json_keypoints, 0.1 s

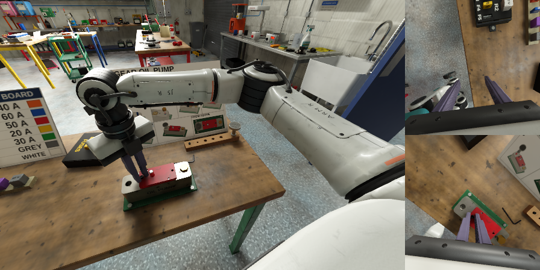R 457 -3 88, 0 0 -100, 38 -92 0, 14. L 390 294 121, 0 0 -100, 98 -18 0, 74. Base. Camera 145 -40 459, 67 -36 -65, -47 -88 0
{"right": {"points": [456.9, -2.8, 207.9, 450.9, 12.8, 87.9, 463.8, -18.2, 87.9]}, "left": {"points": [389.7, 293.2, 241.3, 435.8, 285.1, 121.3, 343.7, 301.9, 121.2]}, "base": [0.0, 0.0, 0.000]}

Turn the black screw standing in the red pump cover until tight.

{"right": {"points": [457.9, -3.4, 207.9, 445.4, 7.7, 87.9, 471.0, -14.1, 87.9]}, "left": {"points": [390.0, 292.8, 241.2, 435.9, 284.6, 121.2, 343.9, 301.6, 121.3]}}
